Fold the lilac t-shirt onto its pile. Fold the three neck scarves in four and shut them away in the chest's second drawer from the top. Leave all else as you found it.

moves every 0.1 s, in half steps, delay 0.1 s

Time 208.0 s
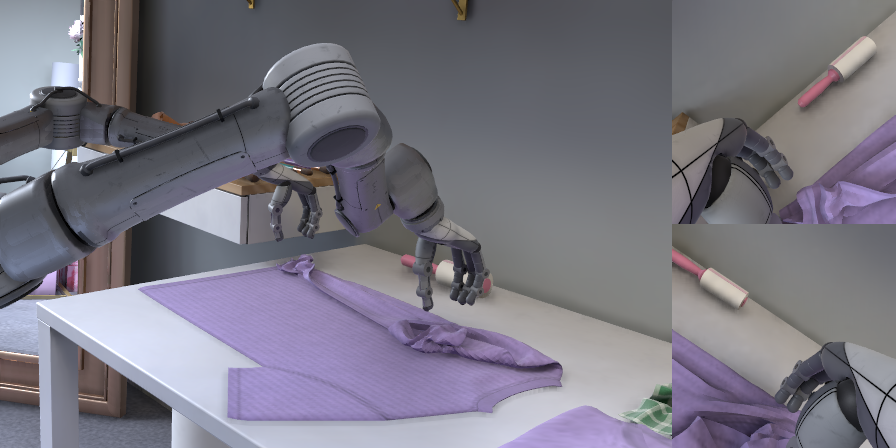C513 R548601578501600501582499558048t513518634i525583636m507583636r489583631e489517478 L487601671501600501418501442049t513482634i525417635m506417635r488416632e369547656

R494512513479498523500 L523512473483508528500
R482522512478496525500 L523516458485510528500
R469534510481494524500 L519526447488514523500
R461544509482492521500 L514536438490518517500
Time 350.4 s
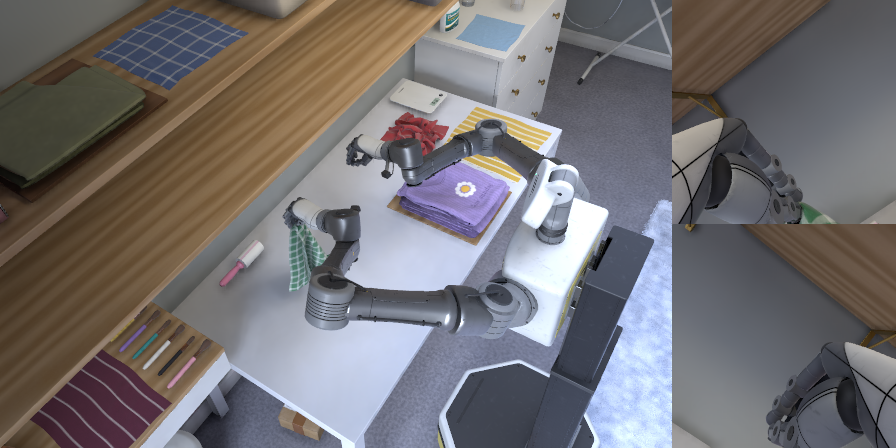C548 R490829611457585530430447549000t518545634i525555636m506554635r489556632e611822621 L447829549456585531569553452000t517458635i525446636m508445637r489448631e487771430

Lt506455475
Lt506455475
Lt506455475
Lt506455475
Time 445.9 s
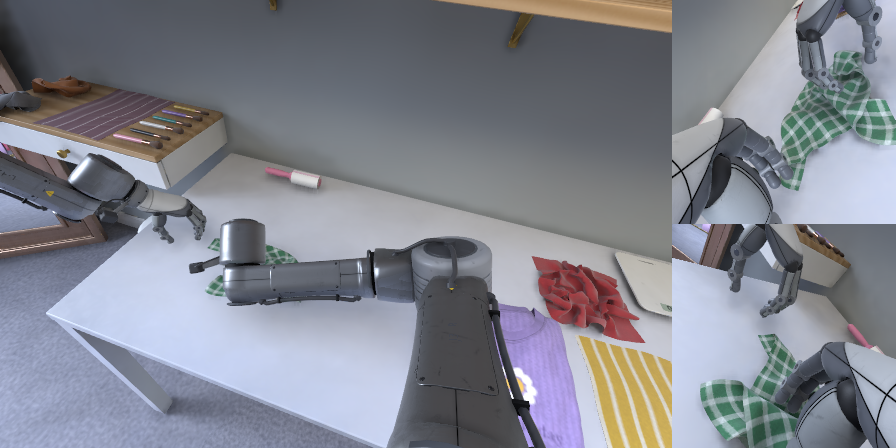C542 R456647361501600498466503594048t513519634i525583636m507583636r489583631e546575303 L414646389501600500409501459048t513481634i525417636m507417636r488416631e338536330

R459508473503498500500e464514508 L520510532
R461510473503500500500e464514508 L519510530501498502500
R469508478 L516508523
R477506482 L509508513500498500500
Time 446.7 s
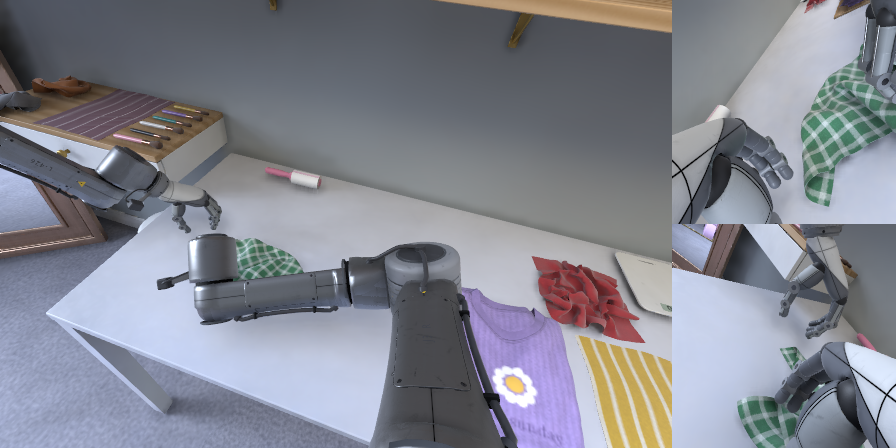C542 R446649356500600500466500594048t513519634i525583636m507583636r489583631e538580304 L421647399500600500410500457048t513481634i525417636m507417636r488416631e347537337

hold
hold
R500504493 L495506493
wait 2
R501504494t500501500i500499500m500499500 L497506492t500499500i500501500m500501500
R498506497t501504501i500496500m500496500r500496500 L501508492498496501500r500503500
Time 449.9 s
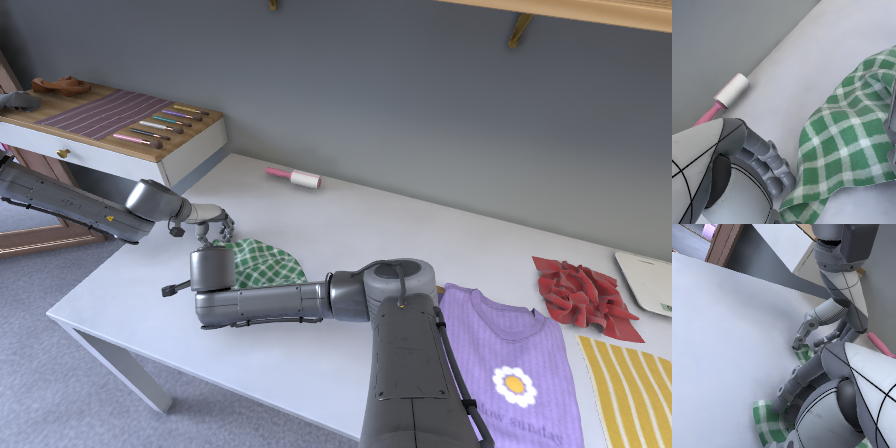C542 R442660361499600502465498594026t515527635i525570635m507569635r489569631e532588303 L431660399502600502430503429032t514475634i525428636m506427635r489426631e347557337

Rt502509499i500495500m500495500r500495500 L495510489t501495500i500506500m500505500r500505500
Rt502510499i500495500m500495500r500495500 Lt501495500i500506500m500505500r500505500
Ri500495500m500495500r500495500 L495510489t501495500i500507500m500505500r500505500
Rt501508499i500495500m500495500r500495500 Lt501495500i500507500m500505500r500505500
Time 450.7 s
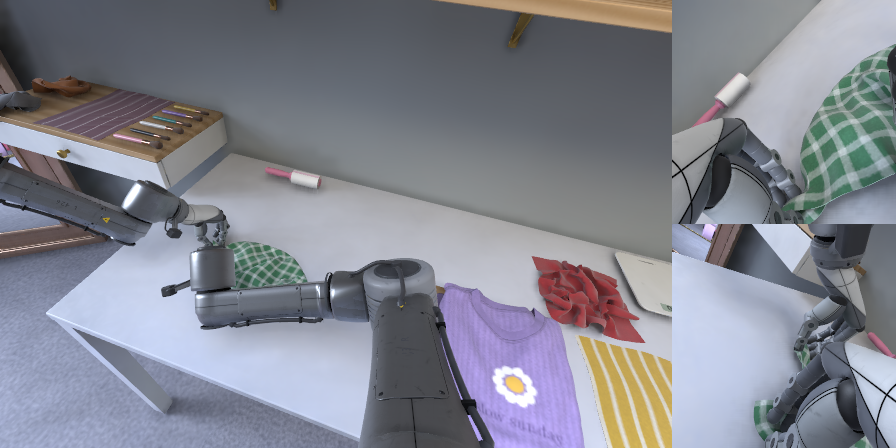C542 R442660361499600502465498594005t516535635i525557636m507556636r489557632e532588303 L430660398502600502430503429009t516467635i525443636m506440636r489439631e346558336

Rt501509499i500495499 L497512490t501492500m500506500r500505500
Rt502511499 L497512490t501492499m500506499r500505500
Rt502511499 Lt502490499r500505500
Rt502510499 Lt502490499m500503500
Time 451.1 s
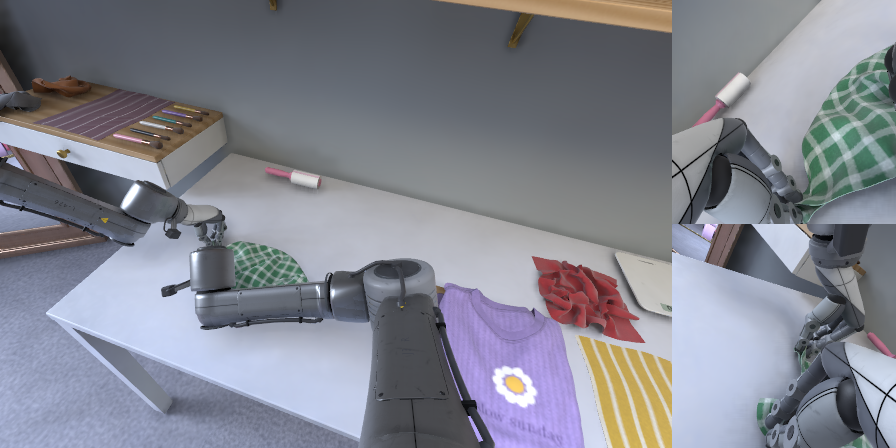C542 R442660361499600502465497594000t517540636i525552635m507551636r489552632e532588303 L429660397502600502430503429000t516462636i525448635m507447636r489446631e346558335

Rt503521493i497492497m499495498 Lt501494499i500501500m500501500
Rt505536483i495484492m499491494 Lt503478492i497510496m499506497
Rt507546473i493477487m499488492 Lt505463483i495519491m499511494
Rt506544475 Lt507453474i493524487m499514492
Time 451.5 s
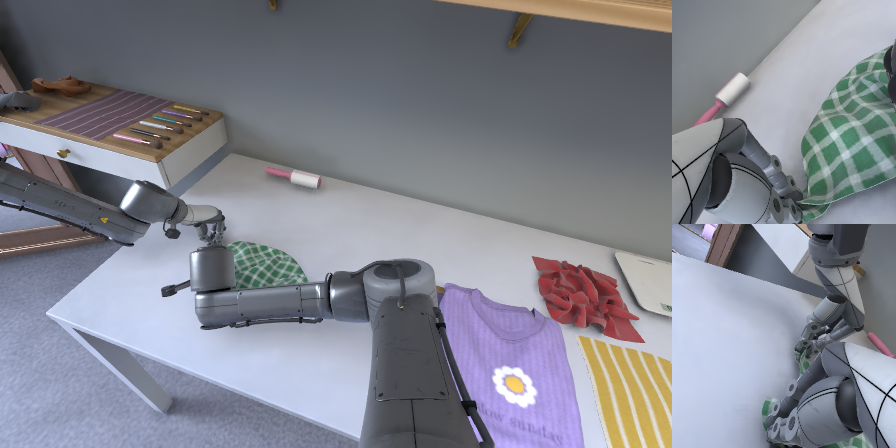C542 R442660361499600502465497594000t517545636i525552635m506548634r489552632e532588303 L429660397502600502430503429000t517460636i525448635m506448636r489449631e346557336

Rt506540476i492475487m499492495 Lt506455475
R501506494t505538477 L496510491t506457476m498512493
R499504496t505537477m500498499 L494506492t505461477
R501498494t505537478 L500502490t505461477
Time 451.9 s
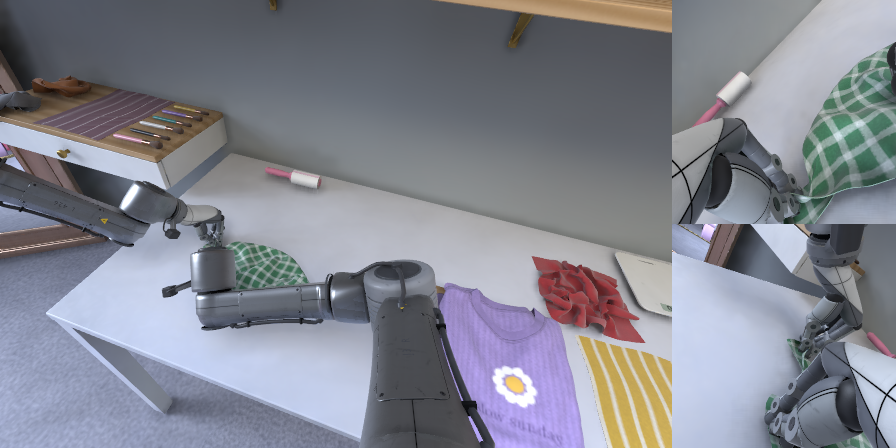C542 R442660361499600503465497594000t519550634i527555636m505542630r489552632e532588303 L429660397502600502430503429000t518453634i527445636m505452634r489449631e345558335

R503492493t505537478 L500496493t505461477
R501488494t505537478 L497492492t505461477
R498488494t505537478 L493492490t505461477
R498490494t505537478 L493492490t505461477
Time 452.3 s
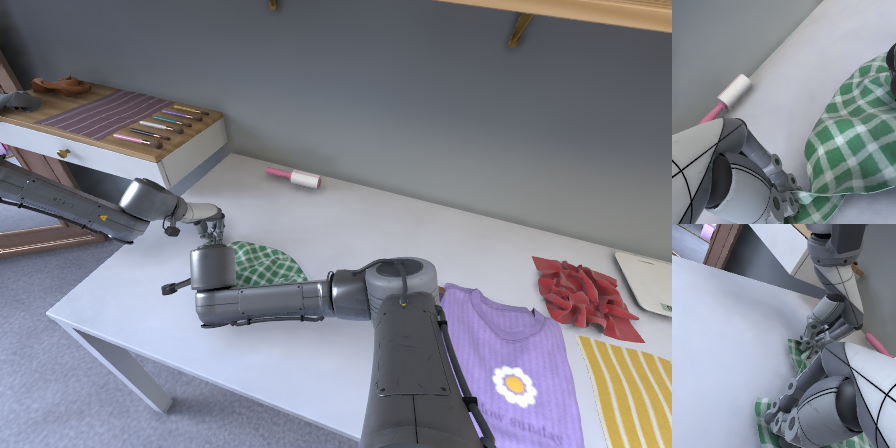C542 R442658361499600503465497594000t519551633i527555636m505542630r489552632e533587303 L429658398502600502430503429000t518453634i527445636m505452634r489449631e345556335

R500490493t505537478 L497492492t505461477
R501490494t499495501i498500499m501513505r500504500 L500496493t505461477
R501494494 L497500492t505461477
R499498496m501511505 L497502490t505462477
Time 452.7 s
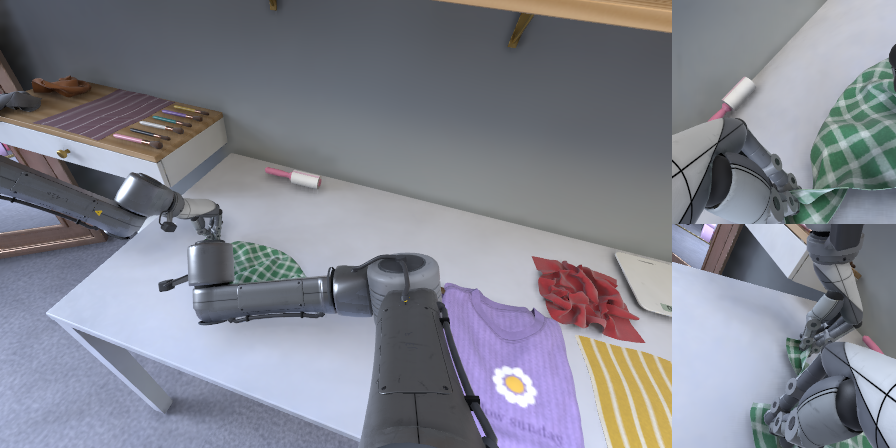C542 R442655361499600503465497594000t519550634i527556636m505544631r489552632e533585303 L429655398502600502430503429000t518452634i527445636m505452634r489449631e344553335

Rt502512495i497490496m500503502 Lt505461477
Rt503513494i497489496 Lt505461477
Rt501506497i498492498m500504502 L499508491t505461477
Rt500499500i499496499m500506503 Lt505461477
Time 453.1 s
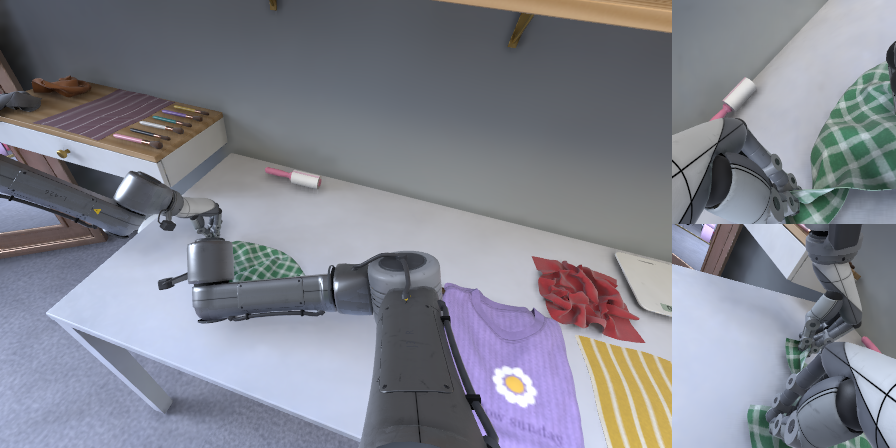C542 R442655361499600503465497594000t519550633i526558636m506548632r489555632e533585304 L428654398502600502430503429000t518453634i527444636m505452634r489449631e344552335

Rt500498500 Lt505461477
Lt505461477
Rt500500499 Lt505461477
Lt505461477
Lt505461477
Ri500497499 Lt505461477
Ri500498499 Lt505461477
Lt505461477
Rm500505503 Lt505461477
Lt505461477
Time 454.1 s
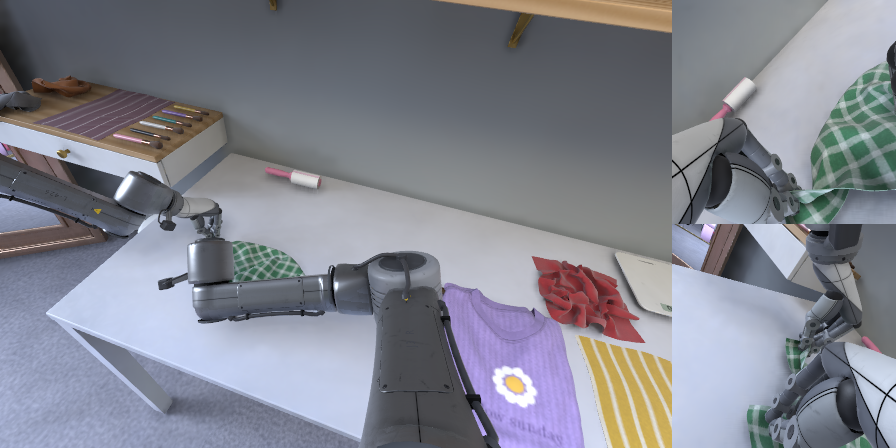C542 R442655361499600503465497594000t518548632i527557636m506550633r489555632e533585304 L428654398502600502430503429000t518453634i527444636m505452634r489449631e344552335

Lt505461477
Lt505461477
Rm500504502 Lt505461477
Lt505461477
Lt505461477
Lt505461477
Lt505461477
Rm500501500 Lt505461477
Lt505462477
Lt505462477
Lt505462477
Lt505462477
Rm500499500 Lt505462477
L499508491t505462478
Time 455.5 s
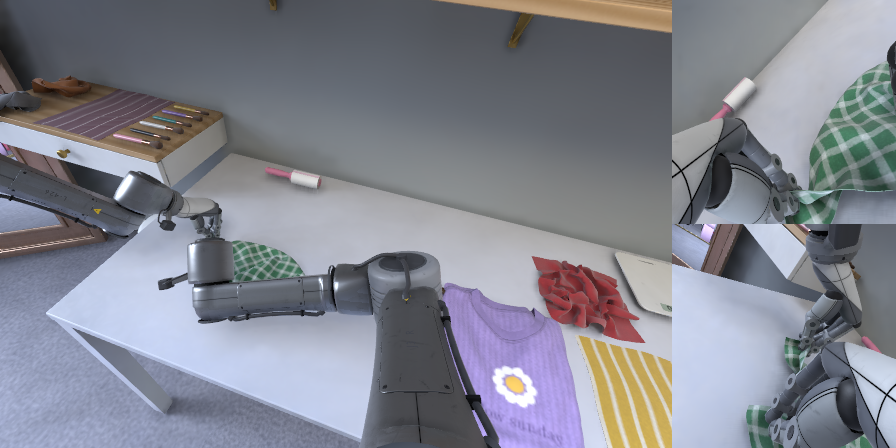C542 R442655361499600503465497594000t518547633i527557636m505554635r489555632e533585304 L428654398502600502430503429000t518452634i527444636m505452634r489449631e344552335

R500502493 Lt505462477
Rm501500500 Lt505462477
Rm501500500 Lt505462477
R501504494500496500500t499497500i500502500m501504500r500504500 L499508491498502501500t505462477
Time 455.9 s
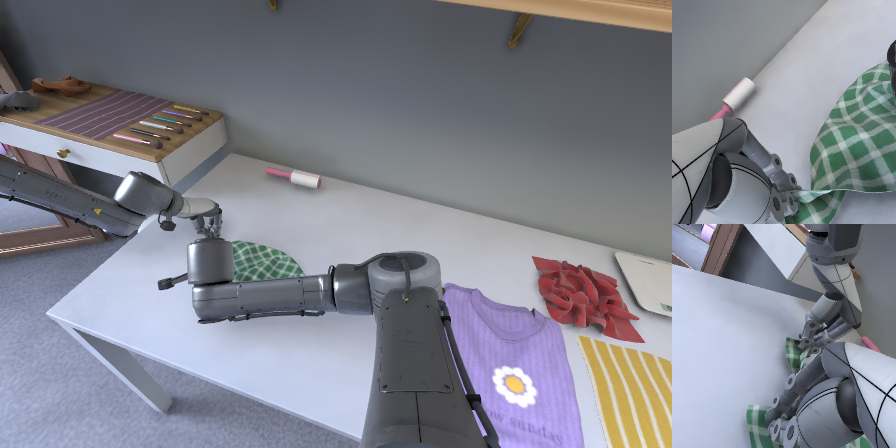C542 R442655361499600503465497594000t518547633i527557636m506553635r489555632e533585304 L428654398502600502430503429000t518452634i527444636m505452634r489449631e344552335

R504502495500490500500t497484502i501513502m500513502r500513501 L499508491498504501500t505462477
R507500493500484500500t495473501i501524501m500524501r500524500 L499508491498506501500t505462477
R510500493500478500500t496475500i501525500m500524500r500519500 L497508490497510500500t505462477
R511500492500476500500i498514498m500515499r500510499 L497508490499512498500t505462477
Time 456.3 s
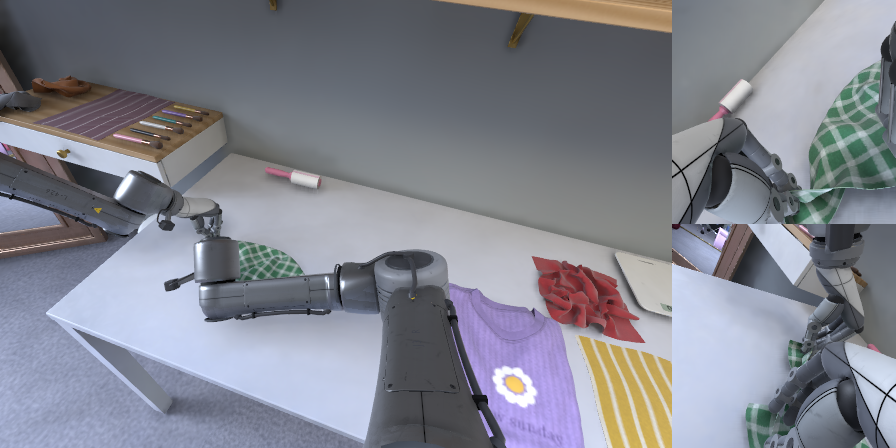C542 R443654361498600503457496590030t515527634i527575637m506572636r489574632e535584304 L428655398502600502427503432000t518453634i527444636m505452634r489449631e344552335

R510500490499476498500i498505499m500507500r500507499e510468510 L496508491500510500500t505461477
R511500492499476498500t500499500m500502500 L497508490498510501500t505461477
R510500493500474500500m500501500 L499508491497512500500t505461477
R511500492500474500500 L499508491497512500500t505462477
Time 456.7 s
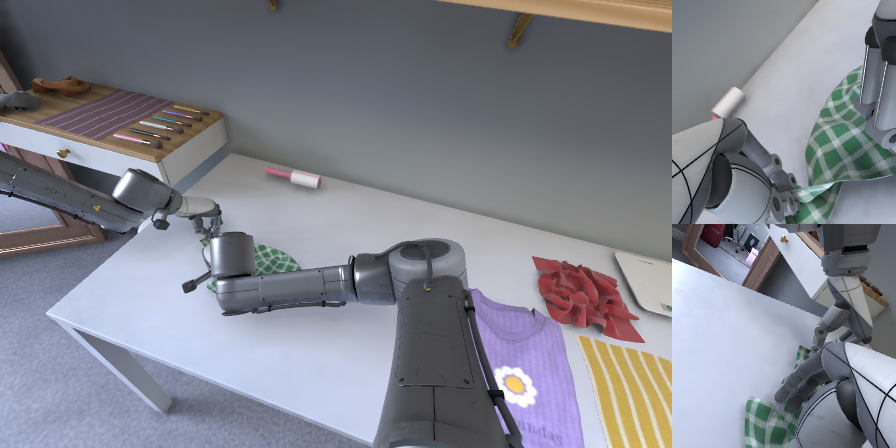C542 R445653361498600503441496581049t513517633i526584636m507582636r489583631e540578304 L428655398502600502421503438000t518453634i527444636m505452634r489449631e345551336

R510500490497476500500t500501501i499499500 L497508490498510501500t505461477
R510502490497476500500 L497508490498510501500t505461477
R512504489500474500500 L497508490497512500500t505461477
R512504486499474498500 L497508490497512500500t505461477
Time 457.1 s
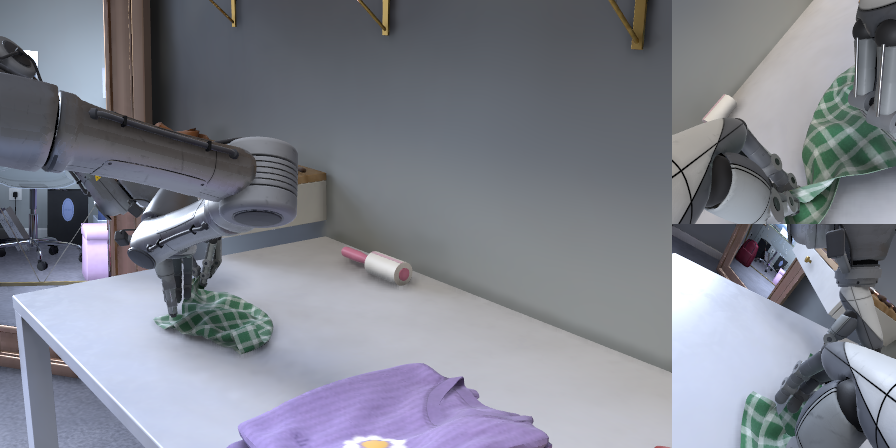C515 R419631615499600505482495598048t513518634i525583636m507583635r489584631e463551513 L425633656503600500400503506000t518453634i527444636m505452634r489449631e323527656

R500504481497474501500 L494508494499510502500t505461477
R495506482497474501500e491432541 L492508493499510502500t505461477
R496506480497474501500e483428553 L492508493497510501500t505462477
R496506480496478501500e479434552 L491510495497508501500t505462477
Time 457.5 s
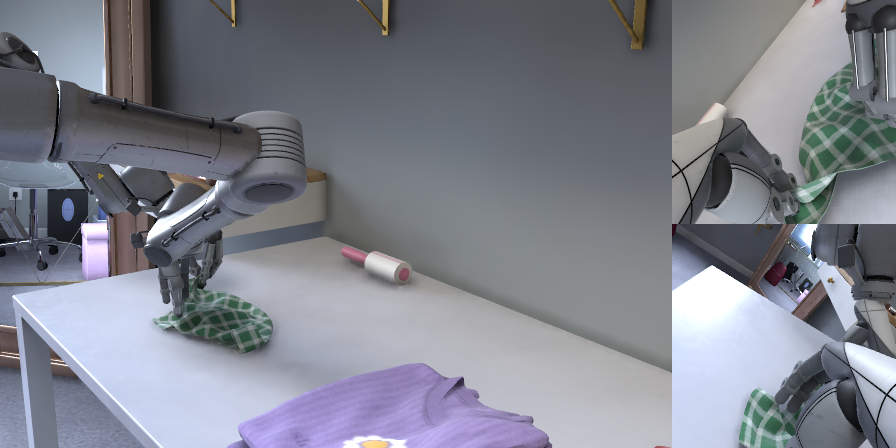C515 R420630613499600505463495593048t513519634i525583636m507583635r489584631e465543513 L425633656503600500401503515000t518452634i527445636m505452634r489449631e325525656

R494508481495484503500e474442555 L493508496500508500500t505462477
R489512482495490503500e473454552 Lt505462477
Re474466546 Lt505462477
Lt505462477
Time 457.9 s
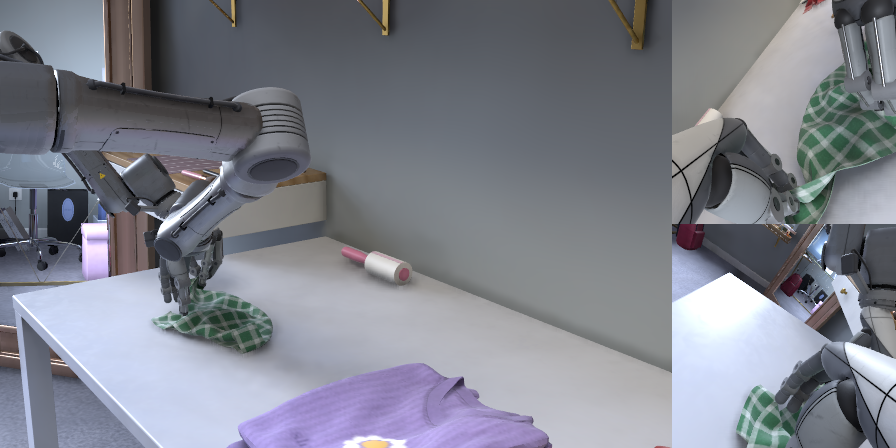C515 R421629612498600505455495589048t513519634i525583636m507583635r489584631e465536515 L425633657503600500402503520000t518453634i527445636m505452634r489449631e326524656

Lt505462477
R484512484 Lt505462477
Lt505462477
Lt505462477
Lt505462477
R482514486t500499500i500501500m500501500r500501500 Lt505462477
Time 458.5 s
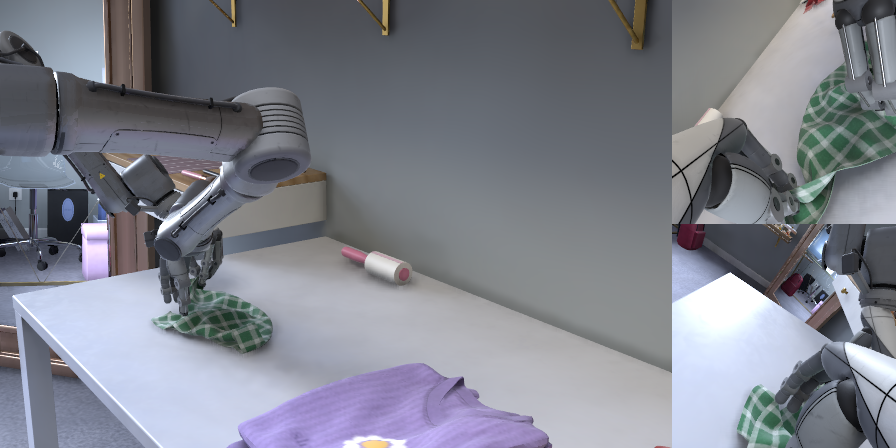C515 R421629612498600504455495589048t513519634i525583636m507583635r489584631e465536515 L425633657503600500402503520000t518453634i527445636m505452634r489449631e326524656

R475518486 Lt505462477
R471520486497496501500m500501500 Lt505462477
R466522487 Lt505462477
R464524486496496501500 Lt505462477
